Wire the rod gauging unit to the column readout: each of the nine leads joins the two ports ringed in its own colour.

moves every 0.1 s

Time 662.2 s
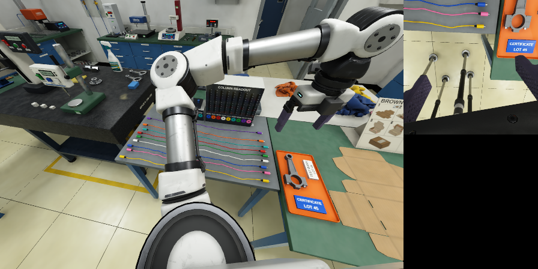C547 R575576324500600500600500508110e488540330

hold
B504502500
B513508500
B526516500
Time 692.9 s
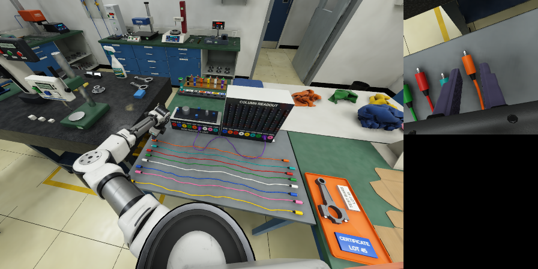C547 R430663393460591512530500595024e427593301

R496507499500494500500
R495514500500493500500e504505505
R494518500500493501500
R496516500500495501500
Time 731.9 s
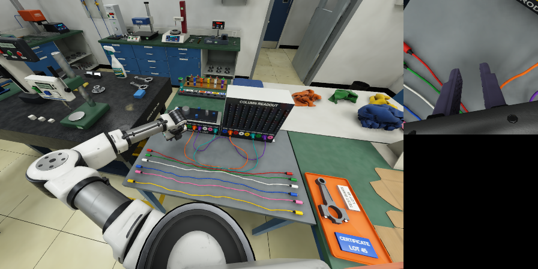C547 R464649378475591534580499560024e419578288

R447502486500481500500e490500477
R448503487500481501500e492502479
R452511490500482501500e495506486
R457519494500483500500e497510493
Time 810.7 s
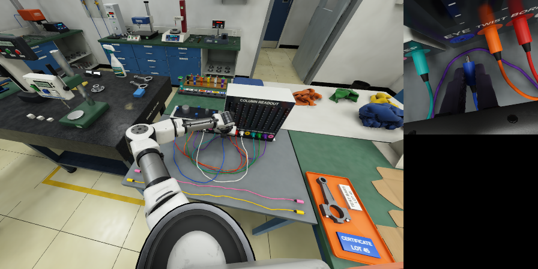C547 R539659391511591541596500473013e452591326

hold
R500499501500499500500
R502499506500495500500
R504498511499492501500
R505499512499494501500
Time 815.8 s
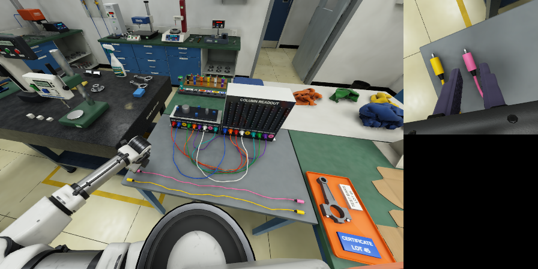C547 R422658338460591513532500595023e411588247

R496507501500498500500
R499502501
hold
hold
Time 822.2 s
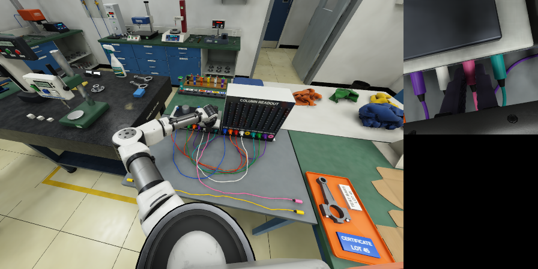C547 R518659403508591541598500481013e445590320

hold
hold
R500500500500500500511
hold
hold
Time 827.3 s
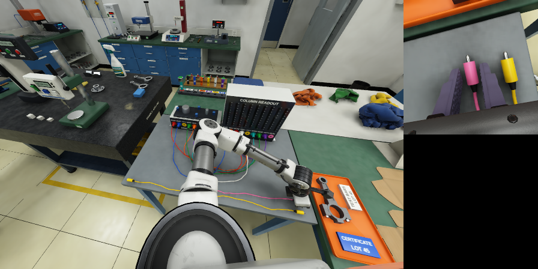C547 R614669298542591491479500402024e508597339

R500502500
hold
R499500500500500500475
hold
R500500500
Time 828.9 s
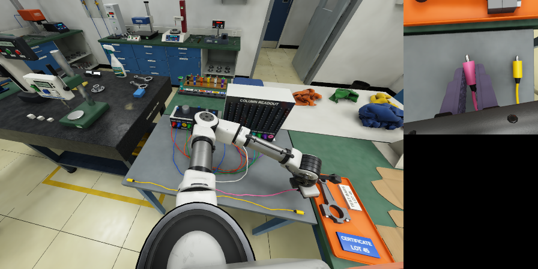C547 R614653307542591501503500400013e505589341

R497487536500480500500
R497494538500480500500
R496498539500481500500
R496499539500481500500e495498500
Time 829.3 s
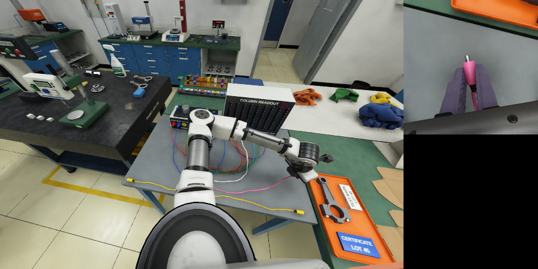C547 R612649323540591513532499405013e501587341

R496499539501480500500e498498500
R495499540501480500500e499498500
R495499539500481500500e499500500
R495498539500481500500e502498500
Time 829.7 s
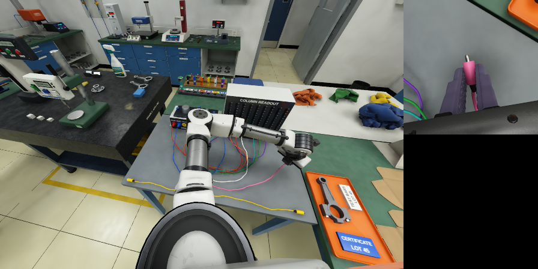C547 R611648338536591523555500416013e500587341

R495498539500480500500e504499500
R495498539501480500500e505500500
R495499538501480500500e506500500
R495500538500481500500e508499500
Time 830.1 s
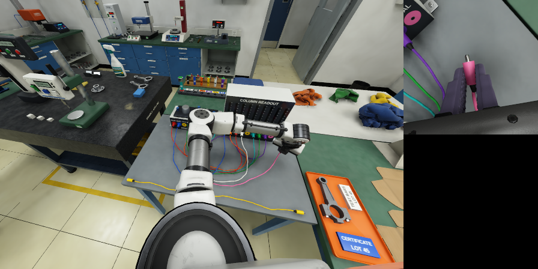C547 R609648355527591532577500436013e502587341

R496503538500481500500e512500500
R497508537501481500500
R498516532501483500500
R500521527500486500500
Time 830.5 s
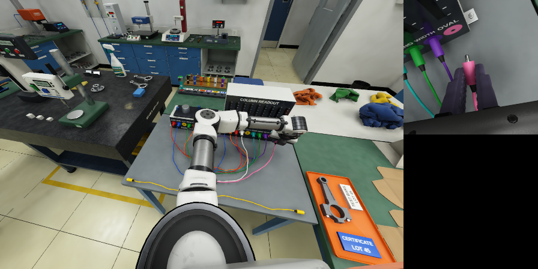C547 R607650372516591539593500463013e508588341

R501520519500490500500
R501514512501493500500
R501507505
hold
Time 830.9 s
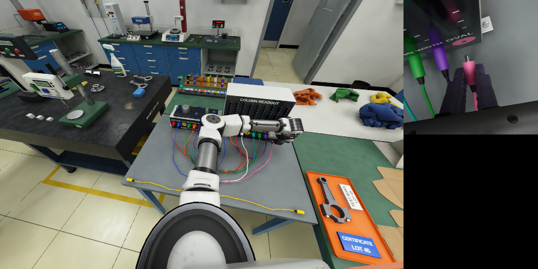C547 R608657378511591541596500473013e512592340

hold
R502502505499495500500e509498499
R504504511499491500500
R504503512
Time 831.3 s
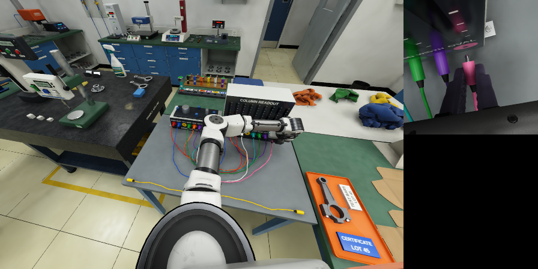C547 R609659381509591541598500480013e515592339

R503501511500498500500
R502499513
R503499516
R502500516
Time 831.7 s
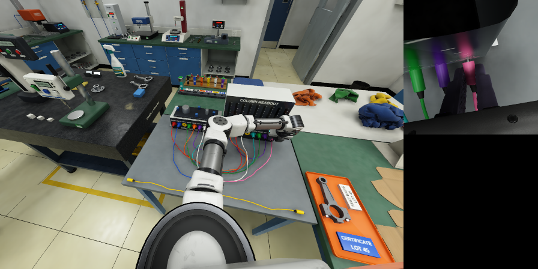C547 R610659385507592539598500482013e518593339

hold
R500500505
R500500501
R499500500
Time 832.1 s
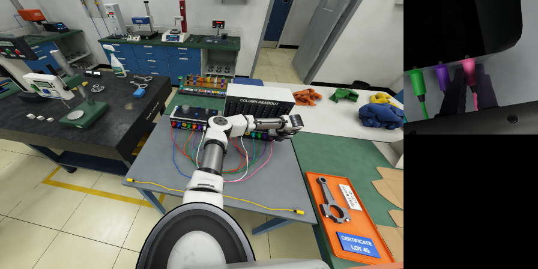C547 R610659385507591540598500482013e518593339

hold
hold
R499500500500500500511
hold
hold
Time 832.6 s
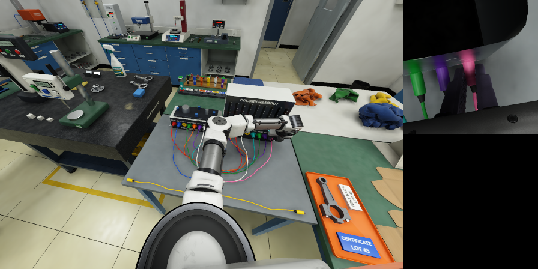C547 R610659385508591540598500481013e517593339

hold
R500500500
hold
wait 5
R501500499
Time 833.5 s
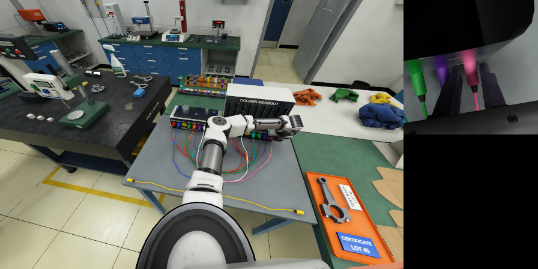C547 R609659385508591541598500481024e517593339

hold
hold
hold
R499493495500502500500e497492502
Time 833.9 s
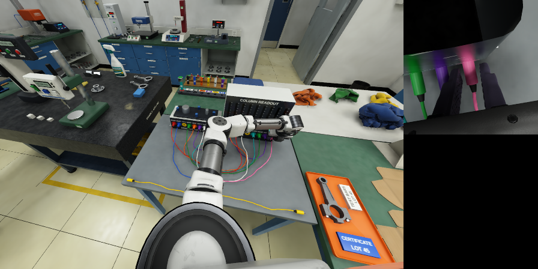C547 R610659385508591541598500481024e517593339

R498484488500504500500
R497474477500508500500
R496470467500512500500
R495476458500516500500e476488503
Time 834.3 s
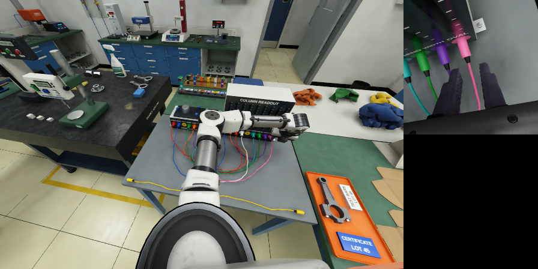C547 R608648373514591540595500467024e511588340

R496486452500518500500e478491502
R497495449500519500500e483496501
R496501449500519500500e483499501
R496501449499519500500e488500500
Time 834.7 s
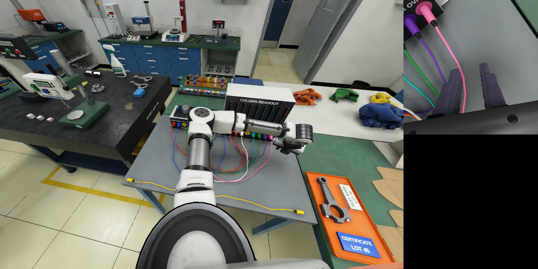C547 R606645352524591535582500443024e502584341

R496501449499519501500e489500500
R497500449500519500500e492498500
R497503448500518500500e495501500
R496502448499518500500e497500500
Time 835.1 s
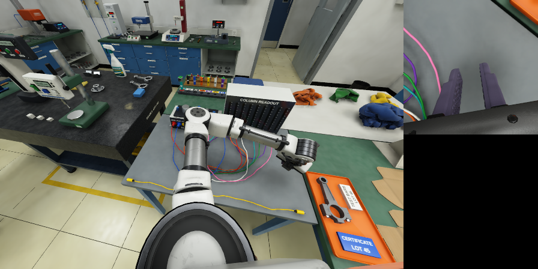C547 R605646332532590528566500425024e499585341

R496501448499519500500
R496502449500519500500
R496501449500519500500e505500500
R496502449499519500500e510499499
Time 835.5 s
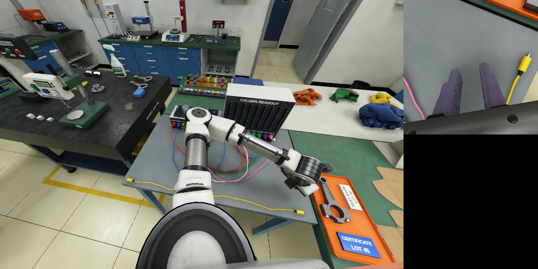C547 R602647307539590517539500408024e499586341

R497503450499519500500e512502499
R501510456500518500500e516507499
R506517465500518500500e516510499
R511525478499516500500e515512498
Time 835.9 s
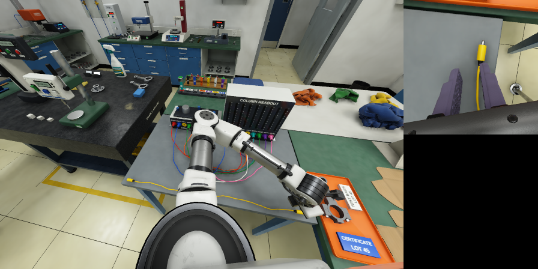C547 R603652290542591505513500401024e505588341

R515527489499513500500
R512523496500509500500
R508516499500505500500
R504508500500502500500
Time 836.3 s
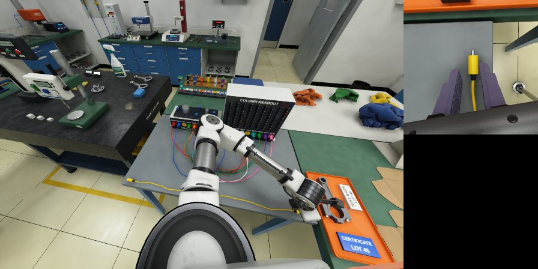C547 R608661288542591500501500400024e510592340

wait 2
R500499500500500500500
R500500500
R500501500500502500500
R501503500500505500500
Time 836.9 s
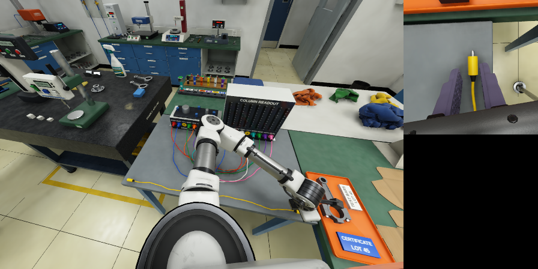C547 R608661288542591500500500400024e510593340

R503506500500509500500
R504509499500512500500
R503513498500511500500
R503515499500507500500e502502500
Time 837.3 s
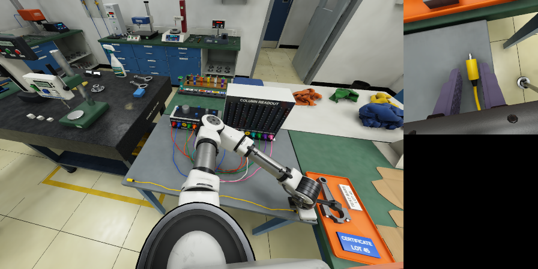C547 R609665288542591494485500401024e510593340

R502514499500504500500
R501511500
hold
hold
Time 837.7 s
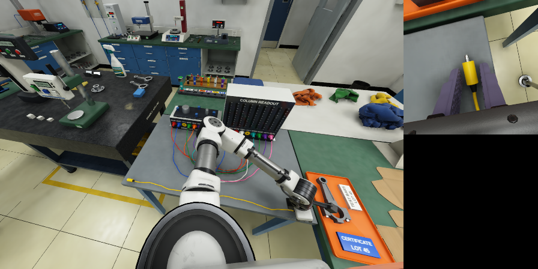C547 R610669287541591492481500402024e511595340

R500501500500499500476
hold
hold
R501501501500500500500
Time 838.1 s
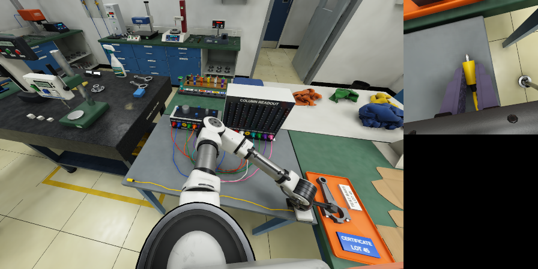C547 R610669287542591492482500402013e511595340

hold
hold
R500491504500497500500
R498480508500493500500
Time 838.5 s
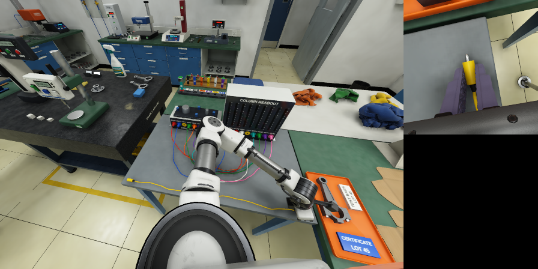C547 R610667288542591493485500401013e511594340

R495466514500488500500e490482503
R493458520500484500500e487478503
R489463528500482500500e482479502
R486475536500481500500e474485502
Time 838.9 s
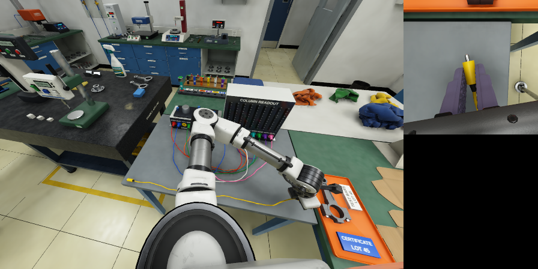C547 R606651298542591503509500400013e504586341

R482487543500481500500e470491500
R480495548500481500500e469496498
R479499550500480500500e470499497
R478500550500480500500e472499496
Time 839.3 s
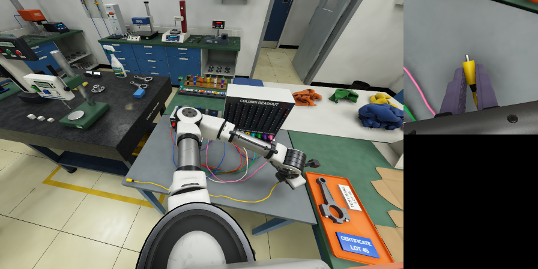C547 R599650316540591514534499406013e491585340

R478500550501481500500e474498496
R478500550501481500500e476498496
R478500549500481500500e480500495
R478499550500481500500e483499496
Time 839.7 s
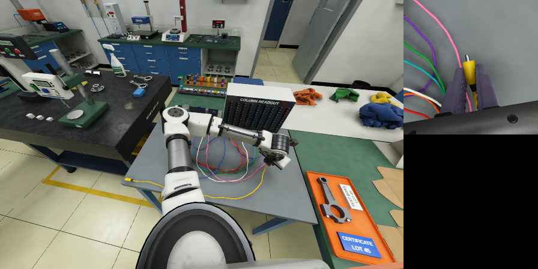C547 R589649340534591526562499421013e480584338

R478500549500481501500e486499496
R478501548500480501500e489502497
R478498549501480500500e490500497
R478501549501481500500e493501498
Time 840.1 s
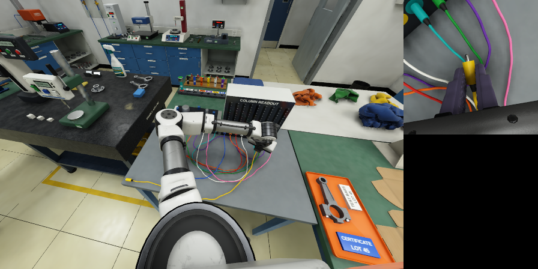C547 R579649362524591534582500443013e475584337

R480503548501481500500e497502499
R484510545500481500500e504506501
R490517538500483500500e509510502
R495522530500486500500e513512503
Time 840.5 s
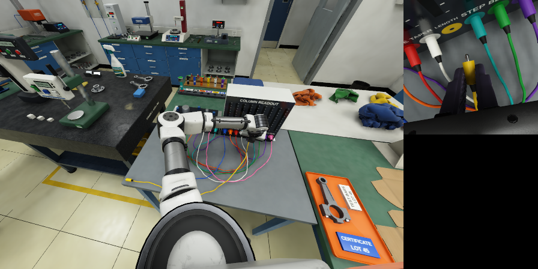C547 R573655380515591539594499466013e476587337

R499519520501490500500
R501514511501494500500
R501507505
R500502501500499500500
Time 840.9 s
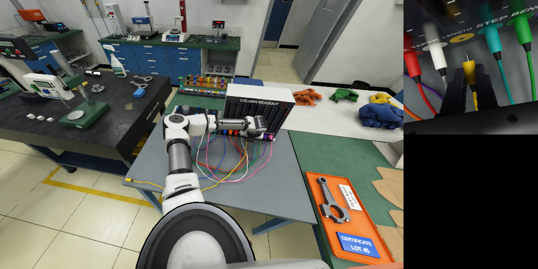C547 R573660384511591541596500474013e480590338

hold
hold
R502498506500496500500
R504497512499492500500
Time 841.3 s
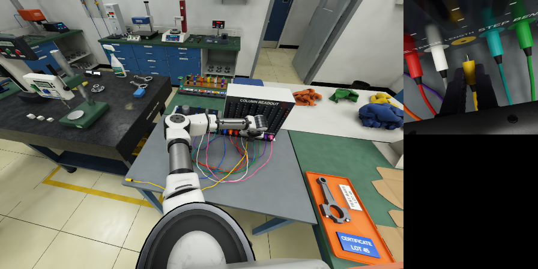C547 R574659385510591541597500476013e481590338

R505498513499494501500
R503499512
R502500514
R503500516
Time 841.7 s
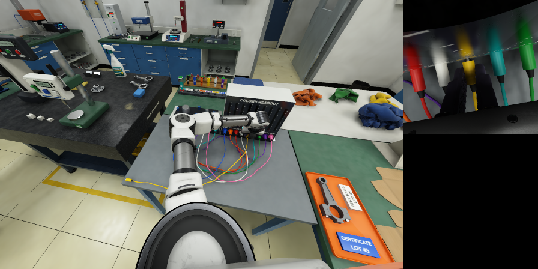C547 R575659391507592540598500481013e485591339

R502500513e505498501
R501500509502500499500
R501499504
R500499500
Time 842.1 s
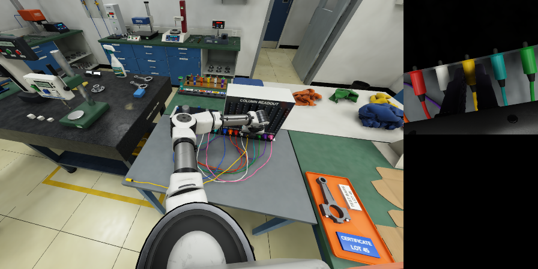C547 R575659392507592539598500481013e486590340

R500499499
hold
R500499499
hold
R500499499500500500511
hold
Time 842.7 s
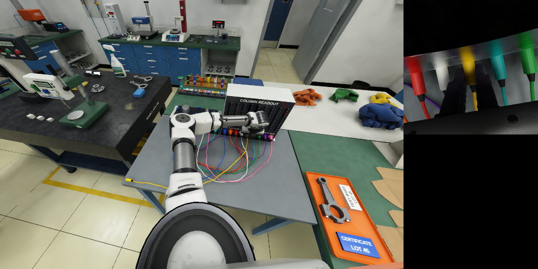C547 R575659391508591541598500481013e485590339

hold
hold
hold
hold
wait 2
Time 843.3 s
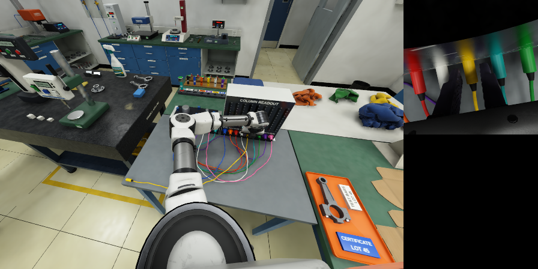C547 R575659391508591541598500481024e485590339

R499492494500498500500
R496482488500495500500
R488472479500491500500e488483499
R478468473500488500500e481480497
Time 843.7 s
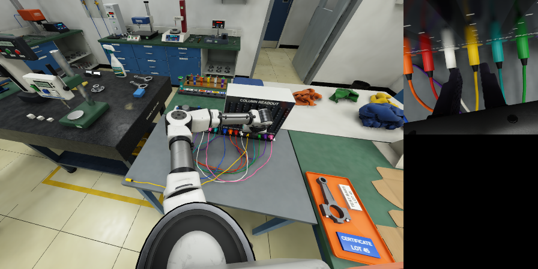C547 R572650385504591541600500491024e483586339

R464477472500487500500e470484493
R453489475500487500500
R447497478500487500500
R446499479500488500500e458496482
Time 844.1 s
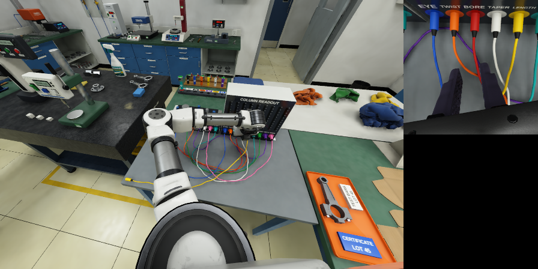C547 R552644374497591542600499510024e467581334

R445501479499488501500e458495480
R445501479499488501500e458497477
R445502479499488500500e458500473
R446501479500488500500e459499471
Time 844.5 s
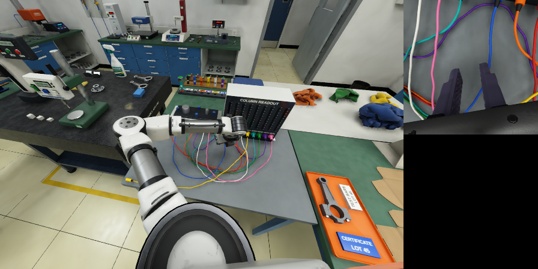C547 R529645365489591540596499527024e449581324

R446501479500488500500e461497467
R446501480500488501500e462498465
R446501480499488501500e463497461
R447501479499488500500e466498458
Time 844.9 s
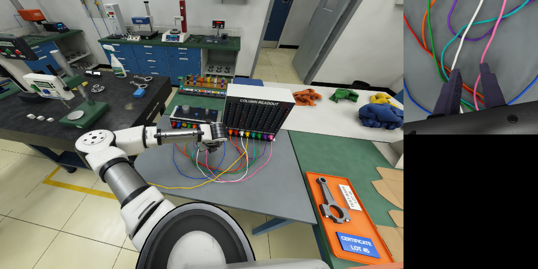C547 R508646358483591538591500541024e432581309

R447501479500488500500e467496454
R446501479500488500500e472495452
R446501479500488501500e474494450
R447501479500488501500e477495448
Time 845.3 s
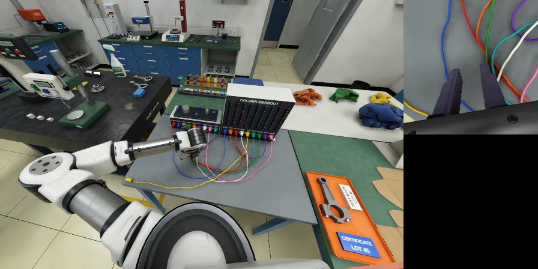C547 R482646348475591534581500559024e419578287

R447501479500488500500e481495445
R446501479500488500500e485494444
R447501479499488500500e489494446
R447500479499488500500e493494447
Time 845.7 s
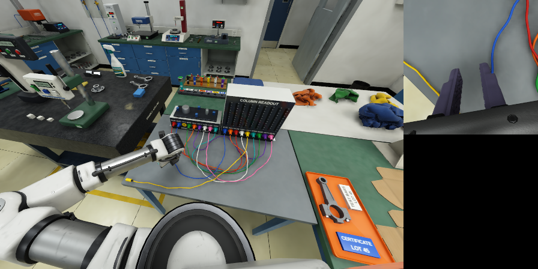C547 R459647339470591529569500572024e412576264

R447501479500488500500e497495448
R447501479500488501500e499495450
R447501479500488501500e502494454
R447502479500488500500e505496459
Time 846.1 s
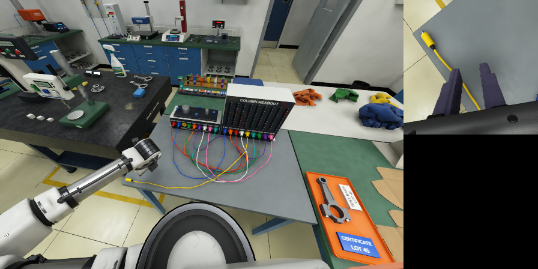C547 R436647330465591524555500583024e412574242

R448508481500487500500e505503466
R451515485500486501500e503507477
R460524493500486501500e500513493
R472528499500487500500e499517505
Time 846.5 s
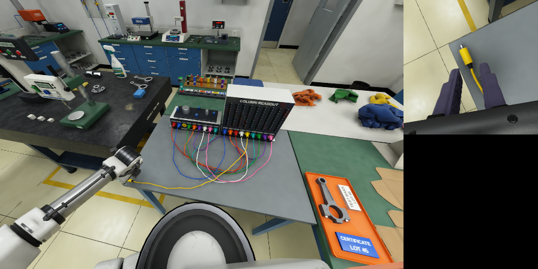C547 R417656325461591516538500593024e413578232

R483525502500491500500
R490517502500494500500
R496507501
hold
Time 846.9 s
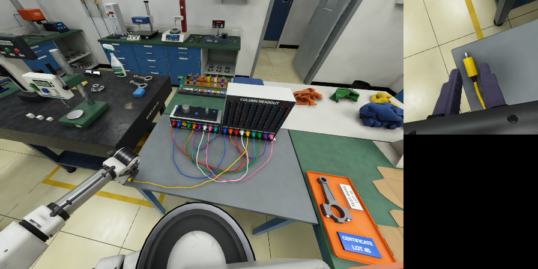C547 R413660326460591513530500595024e413581234

hold
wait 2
R499503500500497500500
R497507500500494501500
R496514500500493501500
